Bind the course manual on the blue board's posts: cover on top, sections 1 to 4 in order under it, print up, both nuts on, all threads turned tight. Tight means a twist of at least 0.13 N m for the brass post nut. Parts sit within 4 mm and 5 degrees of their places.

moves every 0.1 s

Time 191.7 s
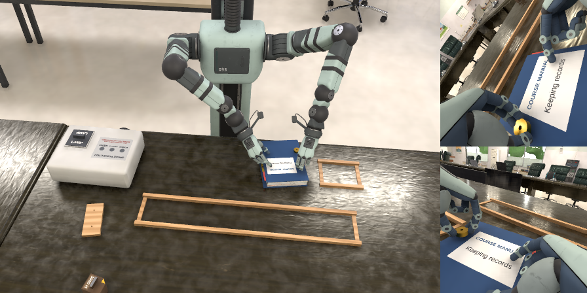C544 R541777519565576503506498400034t517508605i514573606m505537561r492534554e454698555 L571776512500600500547500588017t514475604i520445605m505445605r492466552e606682582

L500499500500554499500t500488497i499508498r500500498e505515494
L500500501500554499500t500486496m500507497r500500498
L500500501500554500500r500500498
L500500501500554500500r500500498
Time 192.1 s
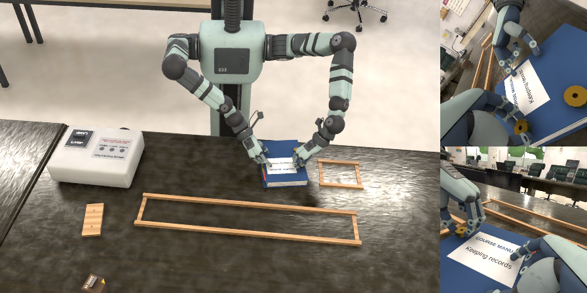C544 R541777519565576503506498400034t517508605i514573606m505537561r492534554e454698555 L571776511500600499596500528016t514474604i520446605m505446605r492466550e604688576

L500500502501554500500r500499498
L500500502501554500500
L500500502501554500500
L500500502500554499500t500487496r500499499
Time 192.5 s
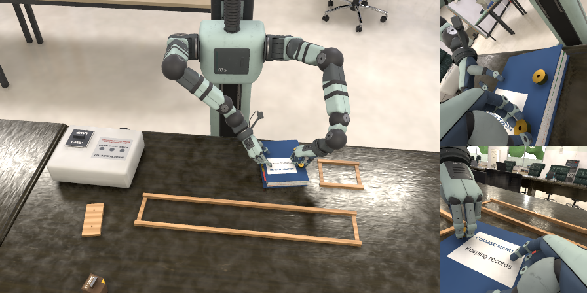C544 R541777519565576503506498400034t517508605i514573606m505537561r492534554e454698555 L571776511500600499587500451016t513474604i520446605m505445605r492465548e592696563

L500500502500553499500
L500500501501553499500
L500500501501554499500
L500500501500553499500e464511489
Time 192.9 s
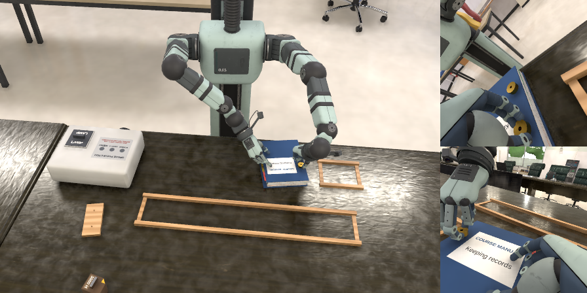C544 R541777519565576503507498400034t517508605i514573606m505537561r492534554e454698555 L572776511500600499526499403016t513475604i520447605m505446605r492464547e577705555

L500500501500553499500
L500500501500553499500
L500500500501548500500t500493498i500503499m500504499
L500500500501539500500t500499500i500499500m500500501
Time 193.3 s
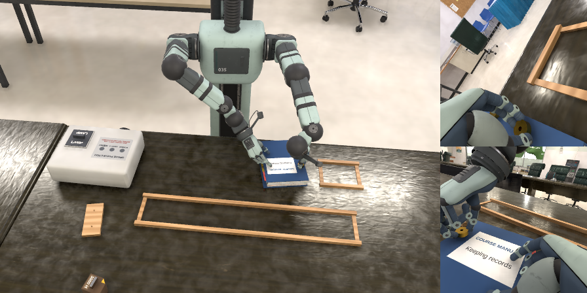C544 R541777519566575503507498400034t517508605i515573606m505537561r492534554e454698555 L572776511500600500454500411017t513475604i520447605m505445605r492464547e562705552

L500500501500525500500t500501500m500499500
L500500501500511500500
L500500501t500501500i500499500m500499499
Li500499500m500499500
Lt499505500i500495500m500495500
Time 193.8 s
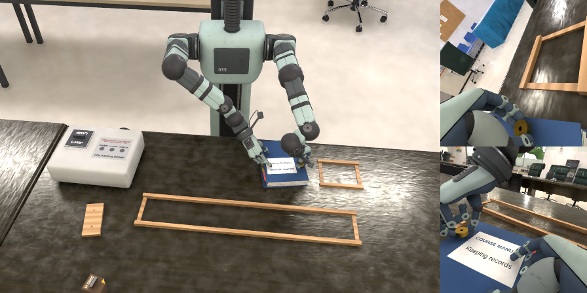C544 R541777519565576503507498400034t517508605i514573606m505537561r492534554e454698555 L571776511500600500441500419020t513477604i520445605m505444605r492464547e557706552

Lt499508500i500493500m500493500r500501504
Lm500495500r500502505
Lt500504500i500496500m500497500r500502505
Lr500501504
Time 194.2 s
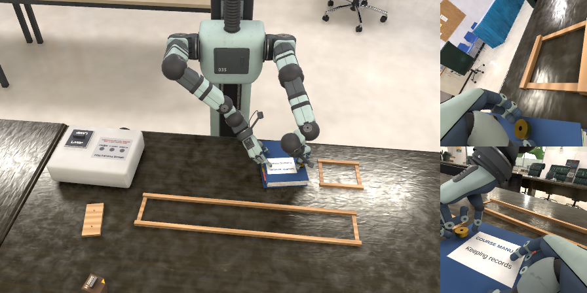C544 R541777519565576503507498400034t517508605i515573606m505537561r492534554e454698555 L571776511500600500441500419034t512484604i520438605m505437605r492466552e557706552

L500500501500501500500r500500503
L500501501500499500500
L500501501500487500500
L501501501500474500500
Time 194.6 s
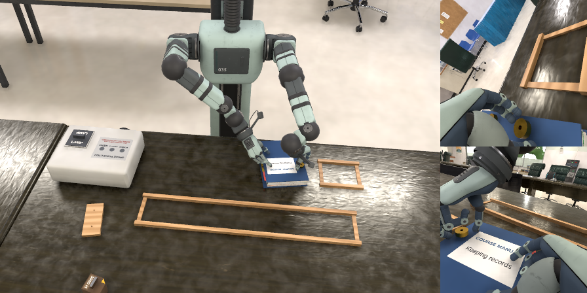C544 R541777519566575503507498400034t517508605i515573606m505537561r492534554e454698555 L571777511500600500447500415035t513485604i520437605m505437605r492466555e559706552

L501500502499460500500
L501500502499451500500
L501499501500447501500
L501499501500446501500
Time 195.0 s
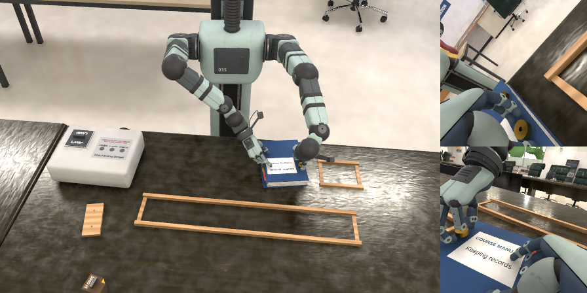C544 R541777519566576503507498400034t517508605i515573606m505537561r492534554e454698555 L571777512500600500511500401035t513485604i520437605m505437605r492466555e572705553

L500499501500446500500
L500500501500447500500
L500500501500447501500
L500500501499446501500
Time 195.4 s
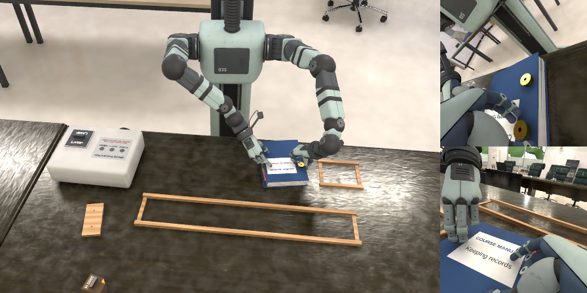C544 R541777519565576503507498400034t517508605i515573606m505537561r492534554e454698555 L571777512500600500579500439035t513485604i520437605m505437605r492466555e587699560

L500499501499447500500
L500499500500447500500
L499500500500446501500e533484531
L499500500499446501500
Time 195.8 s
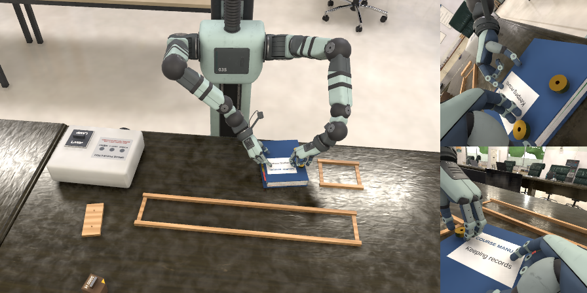C544 R541777519565576503507498400034t517508605i515573606m505537561r492534554e454698555 L571777512500600500599500513035t513485604i520437605m505437605r492466555e601690572

L500499500499447500500
L500499499500447500500
L499500499500446500500
L499500499499446500500t500498500i500501500m500502500
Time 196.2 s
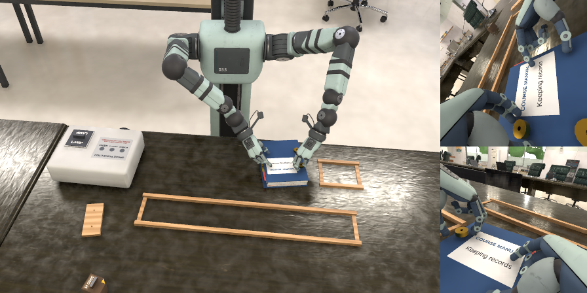C544 R541777519565576503507498400034t517508605i514573606m505537561r492534554e454698555 L571777512500600501560500580035t513485604i520437605m505437605r492466555e607684582

L499499499499448500500t500494500i500505500m500505500e484488494
L500499498500450500500t500491500i500508500m500508500
L499500499500457500500t500489500i500510500m500510500
L499500499499469500500t500496500i500504500m500503500
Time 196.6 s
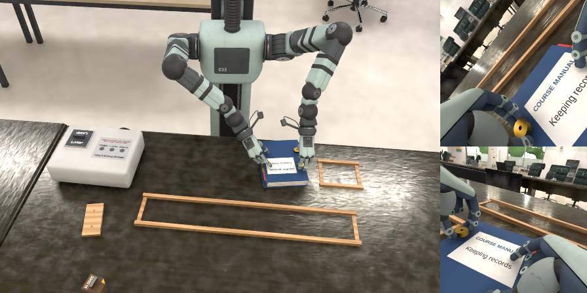C544 R541777519565576503507498400034t517508605i515573606m505537561r492534554e454698555 L571777512500600500493499600020t513477605i520444605m505444605r492466555e598679577

L500500499499494500500t500496499m500501500
L500500500500518500500t501490497i499502499m500504498r500500498e519507508
L501500501501536500500t502485495i499505498m499507497
L501500501500547500500r500500497
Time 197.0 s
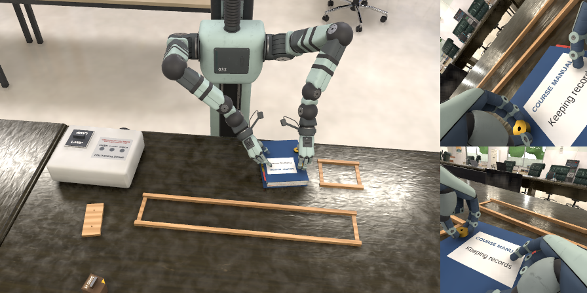C544 R541777519565576503507498400034t517508605i515573606m505537561r492534554e454698555 L571777512500600501509499600016t514474604i520446605m505445605r492466554e602680579

L501500500500552500500t500485495i499507498m500509497
L500499500500554500500r500500498
L500499500500554500500t498486495r500500498
L500499500500554500500r500500498
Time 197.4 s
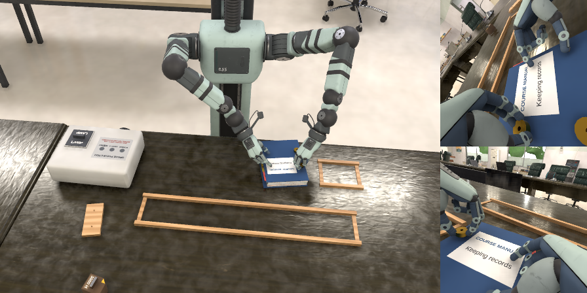C544 R541777519565576503507498400034t517508605i515573606m505537561r492534554e454698555 L571777512500600500576499565015t514474604i520447605m505445605r492466551e607685580

L500499500500555500500
L500500500500555500500r500500498
L499500500500554500500
L499499501500554500500
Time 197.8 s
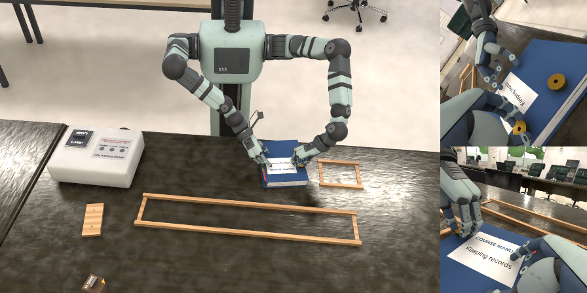C544 R541777519565576503507498400034t517508605i515573606m505537561r492534554e454698555 L571777512500600500600500491015t514474604i520447604m506445605r492466549e597692568

L499500501500554500500r500499499
L499500500500553499500
L499500501501553499500
L499500501501554499500
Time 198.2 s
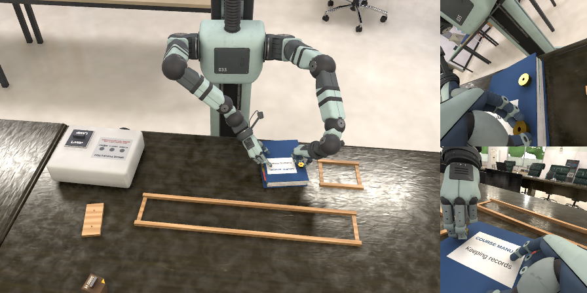C544 R541777519565576503506498400034t517508605i515573606m505537561r492534554e454698555 L572777512500600499563500422015t513475604i520448604m506446605r492465548e583701557

L498500501500554499500r500499499e462514487
L498500501500554499500
L498500501500554499500
L498500500500553499500t499487496i500503499m499506498
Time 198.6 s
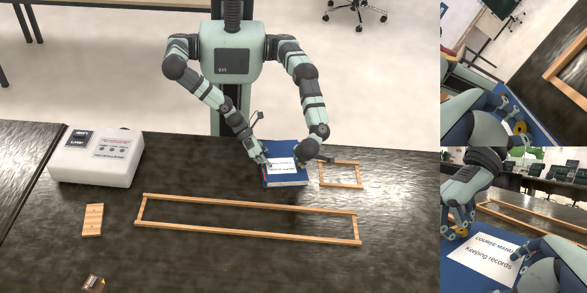C544 R541777519565576503507498400034t517508605i515573606m505537561r492534554e454698555 L572777511500600499488499401015t514475604i520448604m506446605r492464547e568705553

L498500501500544499500t499495499i500501500m500502499
L499500501500534500500t500501500i499500500m501500500
L499500501501519500500i499500500m500499500
L499500501500507500500t499501500i500499500m500499500
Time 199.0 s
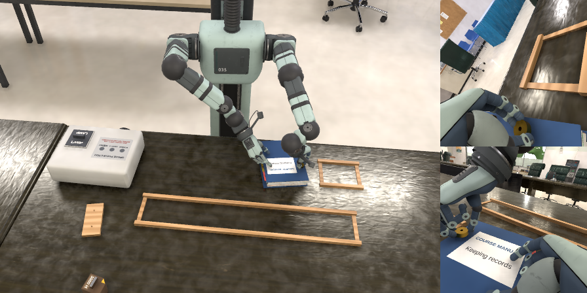C544 R541777519566576503507498400034t517508605i515573606m505537561r492534554e454698555 L571776511500600500441500419018t514477604i519446605m506445605r492464547e557706552

L500500501500501500500t499501500
Lt499503500i500498500m500498500e498499500
Lt499507500i500493500m500493500r500501502
Lt499507500i500492500m500493500r500501504
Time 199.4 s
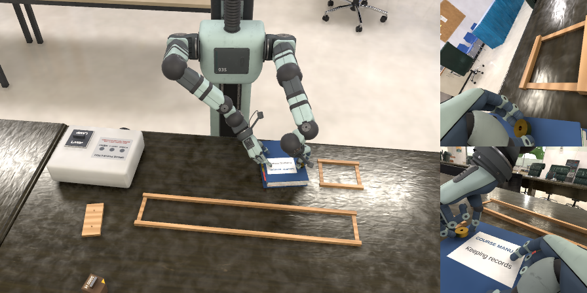C544 R541777519565576503507498400034t517508605i515573606m505537561r492534554e454698555 L571776511500600500440500420025t513480604i520443605m506442605r492465547e556705552

Lr500501504
Lr500501505
Lr500501505
L500501501
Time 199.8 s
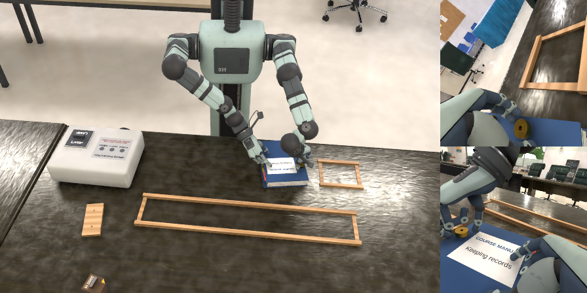C544 R541777519566576503507498400034t517508605i515573606m505537561r492534554e454698555 L571776511500600500441500420035t513485604i520437605m506437605r492466553e556705552

L500501502
L500501502500490500500
L501500501500477500500
L502500501500463501500
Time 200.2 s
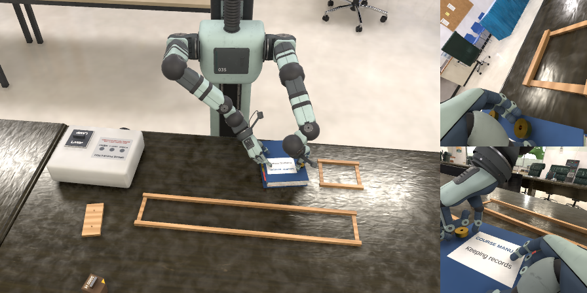C544 R541777519566575503507498400034t517508605i515573606m505537561r492534554e454698555 L571777512500600500454500411035t513485604i520437605m506437605r492466555e559705552

L501499501499452501500
L500499501500447500500
L500500502500446500500
L501500502500446500500
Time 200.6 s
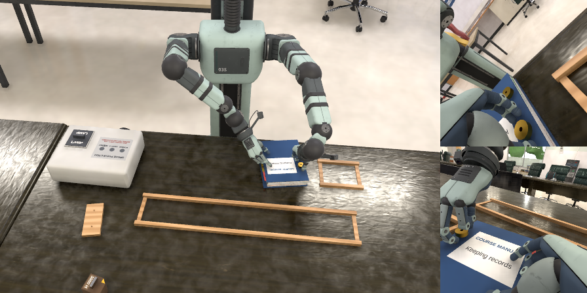C544 R541777519565576503507498400034t517508605i515573606m505537561r492534554e454698555 L571777512500600500526500404035t513485604i520437605m506437605r492466555e575704554

L501499501500446500500
L500500501500447501500
L500500500499447501500
L500499500499447500500
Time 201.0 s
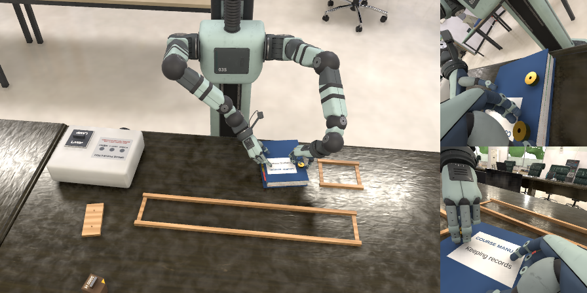C544 R541777519565576503507498400034t517508605i515573606m505537561r492534554e454698555 L571777512500600500588500452035t513485604i520437605m506437605r492466555e590697562

L499499501500447500500
L499500501500447500500
L500500500499446500500e531487531
L500499499499446500500
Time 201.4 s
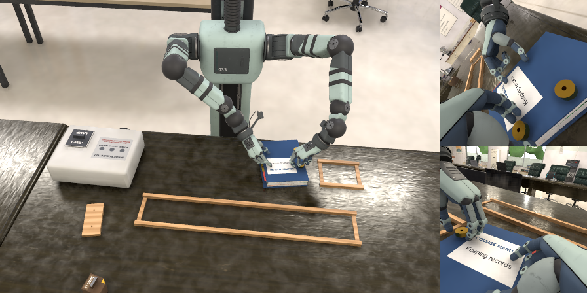C544 R541777519565576503507498400034t517508605i515573606m505537561r492534554e454698555 L571777512500600500596500529035t513485604i520437605m506437605r492466555e604688575

L500499499499447500500
L499500499499447500500
L499500499499446500500t500499500i500501500m500501500
L499499499499447500500t500495500i500504500m500505500
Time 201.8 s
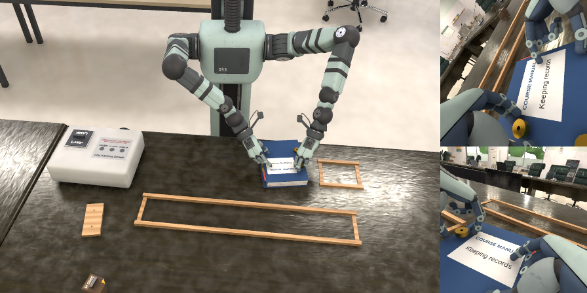C544 R541777519565576503507498400034t517508605i515573606m505537561r492534554e454698555 L571777512500600500546499589035t513485604i520437605m506437605r492466555e607684582

L499499499499449501500t500492500i500507500m500508500
L500500499499456501500t500489500i500510500m500510500
L499500499500466500500t500490500i500510500m500505500e469493482
L499500499500489500500t500500499i500499500m500501499
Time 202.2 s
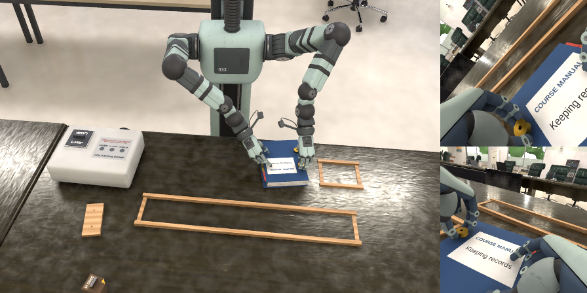C544 R541777519565576503507498400034t517508605i515573606m505537561r492534554e454698555 L571777512500600500484500599018t512476605i520446605m506445606r492466555e596679576

L500500500500513500500t501496498i499499499m499503498r500500499
L501500501500533500500t501490496i499501498m499506497r500500497
L501500501500545500500t500493498m500504498
L501500500500551500500t500493498m500504498
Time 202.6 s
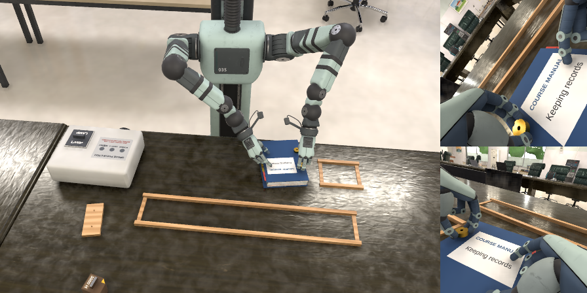C544 R541777519565576503507498400034t517508605i515573606m505537561r492534554e454698555 L571777512500600500523500597017t514475603i519445604m505445605r492466553e605682581

L500499500500554500500t499492498i500504500m500505498r500500498
L500499500500554500500t499490497i500504499m500506498r500500498
L500499500500554500500t499489497r500500498
L500499500500554500500i499504499m500506498r500500498
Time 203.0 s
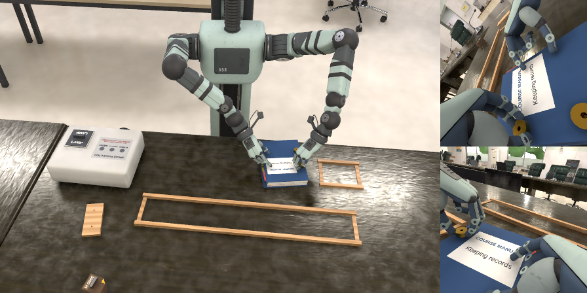C544 R541777519565576503507498400034t517508605i515573606m505537561r492534554e454698555 L571777512500600500586500552017t514475603i520446604m505445605r492466551e606687579

L499500501500554500500t499487496i499506499m500509498r500500498
L499500501500554500500r500499498
L499500501500554499500t499486496m500509497
L499500501500554499500
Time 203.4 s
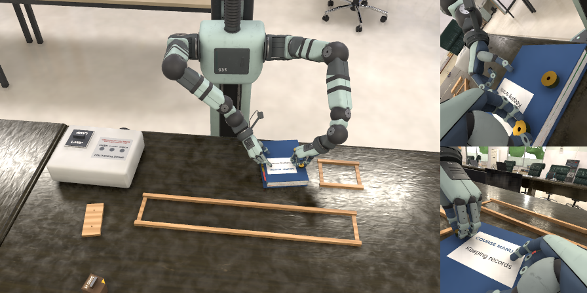C544 R541777519565576503507498400034t517508605i515573606m505537561r492534554e454698555 L571777512500600499597500475016t513475604i520447605m505446605r492466548e595693566

L499500501501554500500r500499499
L499500501501553500500
L499500501500554499500e461519481
L499500501500554499500
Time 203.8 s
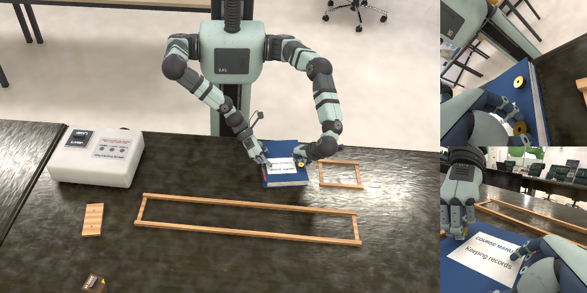C544 R541777519565576503507498400034t517508605i515573606m505537561r492534554e454698555 L572777512500600499550499413016t513476604i519447604m505446605r492465547e580702556

L498500501501554499500
L498500501500553499500
L498500501500553499500t499486496i500503499m500506498r500499499
L498500501500547499500t499493498i500502499m500503499
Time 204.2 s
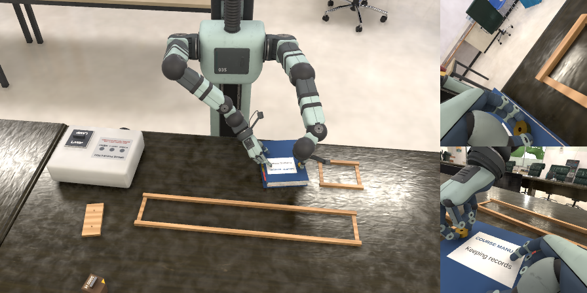C544 R541777519565576503507498400034t517508605i515573606m505537561r492534554e454698555 L572777511500600499473499404016t514476604i520447604m506447605r492464547e565705553

L499500501500537499500t499500500i499500500m499500500r500501500
L499500502500522500500t499501500i499500500m500499500r500501501
Lt499501500i500499500
L500501501500501500500t500501500m500499500
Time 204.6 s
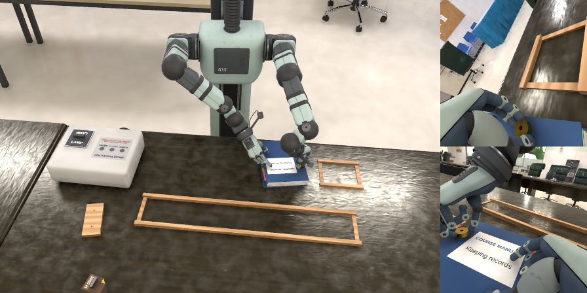C544 R541777519566576503507498400034t517508605i515573606m505537561r492534554e454698555 L571776511500600500441500420020t513478604i519445605m505445605r492465547e556705552

Lt500502500i500499500m500498500
Lt500505500i500495500m500494500r500500501
Lt500506500i500491500m500493500r500501504
Li500493500m500494500r500501505
